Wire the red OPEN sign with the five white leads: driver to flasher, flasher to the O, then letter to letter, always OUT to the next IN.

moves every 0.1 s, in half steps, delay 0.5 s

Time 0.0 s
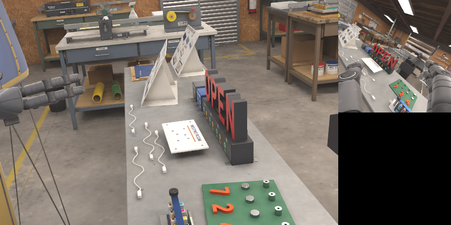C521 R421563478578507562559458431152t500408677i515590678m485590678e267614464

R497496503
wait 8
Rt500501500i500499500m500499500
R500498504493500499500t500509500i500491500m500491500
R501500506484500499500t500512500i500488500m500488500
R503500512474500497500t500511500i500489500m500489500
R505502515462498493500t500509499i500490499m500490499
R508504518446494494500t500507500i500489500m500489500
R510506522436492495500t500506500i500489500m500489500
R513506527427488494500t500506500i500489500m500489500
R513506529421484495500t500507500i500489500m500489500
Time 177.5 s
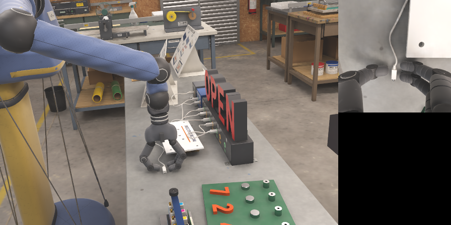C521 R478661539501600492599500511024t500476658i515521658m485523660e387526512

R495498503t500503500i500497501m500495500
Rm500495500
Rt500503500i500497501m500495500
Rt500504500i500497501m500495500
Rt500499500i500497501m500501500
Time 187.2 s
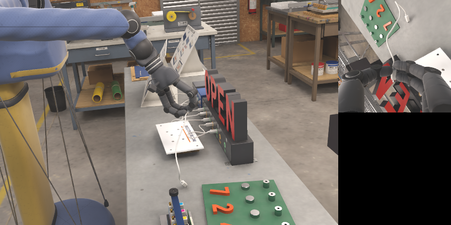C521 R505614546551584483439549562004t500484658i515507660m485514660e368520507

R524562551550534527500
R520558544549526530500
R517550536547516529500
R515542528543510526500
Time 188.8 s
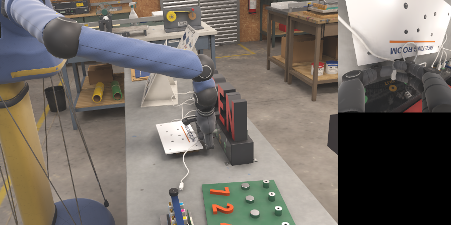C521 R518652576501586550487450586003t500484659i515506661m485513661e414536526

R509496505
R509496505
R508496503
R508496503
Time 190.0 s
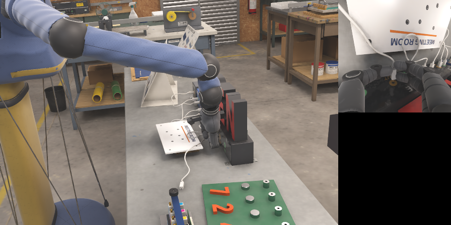C521 R523652577502586550487450586003t500484659i515506661m485514661e417536528

R510494507t500518488
R510494507i500485490
R511494506m500486492
R513494505t500516490i500487492m500488493
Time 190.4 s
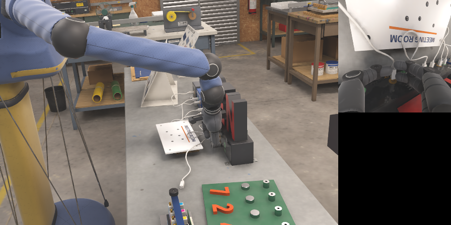C521 R524652577502586550487450586003t500484659i515506661m485512661e419536529

R514492507t500514492i500488493m500489494
R509494505t500511494i500490495m500491496
Rt500509495i500492495m500493496
Rt500507497i500494497m500495498
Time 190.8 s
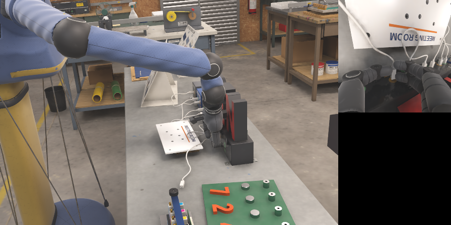C521 R525652577501586550487450586003t500484659i515506661m485512660e420537530

Rt500505497i500495497m500496498
hold
R503496505e510496507
R495496504
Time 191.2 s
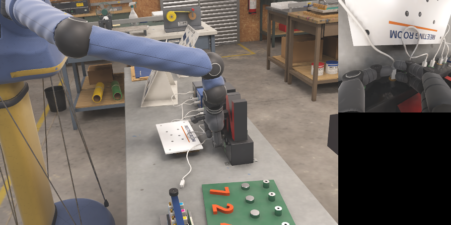C521 R526652577502586550488450586003t500484660i515506661m485512661e421537531

R493494503
R493496503
hold
hold
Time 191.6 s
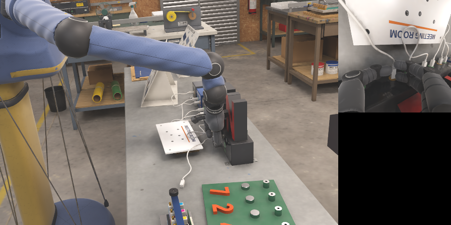C521 R526652577502586550487450586004t500483660i515507662m485512661e421536531

Ri500495497m500497498
Rt500503498i500501498m500501499
Rt500497499i500510498m500507499
Rt500493500i500513498m500510500
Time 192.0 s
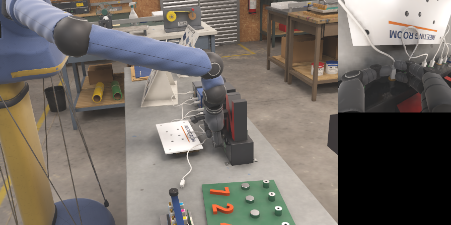C521 R526651577502586550487450586004t500483660i515507662m485512661e420536530

R495496503t500492500i500514499m500509500
Rt500495499i500509500
Rt500499499
Ri500501500
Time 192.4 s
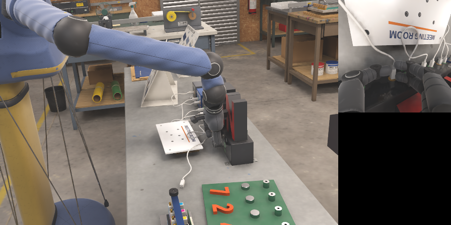C521 R526651577502586550487450586007t500482659i515510661m485514660e420536530

hold
hold
hold
R496494500
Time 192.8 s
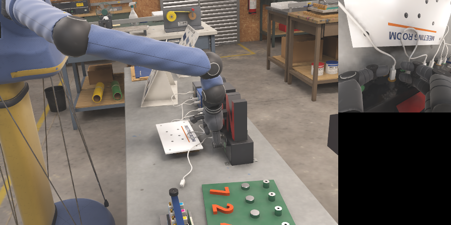C521 R526651577502586550487450586025t500476658i515523660m485522660e420536530

R493490499
R487482495497500497500
R478476490490502493500
R467468487484504490500
R457462483479504488500
R449460475474510486500
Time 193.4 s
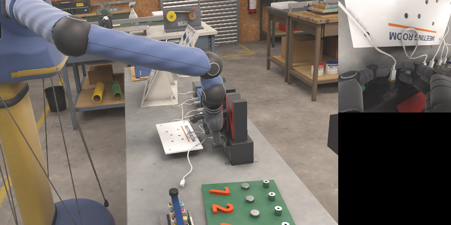C521 R525651577502586550487450586024t500476658i515523660m485522660e419535529

R445462468469520486500
R448468458469530486500
R453474451469538486500
R461482443474548486500
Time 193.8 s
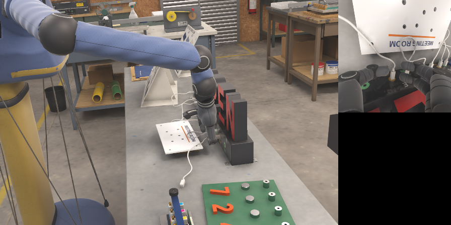C521 R519645573509591540486462591024t500476658i515523660m485522660e408531522

R468490436479556488500
R472498429484560485500
R475502428489564485500
R474504426496564486500
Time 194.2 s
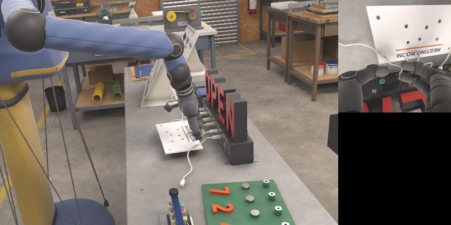C521 R509639565523596517500482598024t500476658i515523660m485523660e393527515

R475506423502564490500
R477510422510564498500
R479514422517564503500
R479518422522564510500
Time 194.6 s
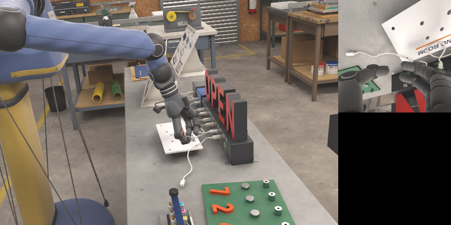C521 R503638547536593488547493588024t500476658i515523660m485523660e380524510

R480518423525564515500e532500507
R482516429524560518500e543504513
R485512434519556518500
R485514448512546516500
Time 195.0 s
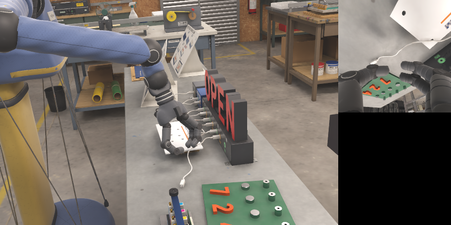C521 R498641529529593479583487554024t500476658i515523660m485523660e377524509

R489508461509536514500
R492502473504524509500
R495500485503514505500
R496498495
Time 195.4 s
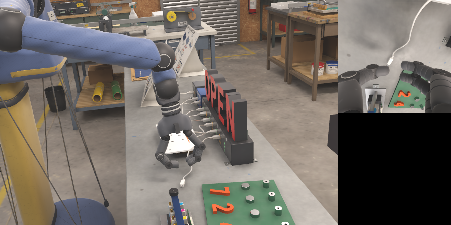C521 R494646512509599487599492509024t500476658i515523660m485523660e384525511

hold
hold
R498500505498502501500
R501506511498504501500
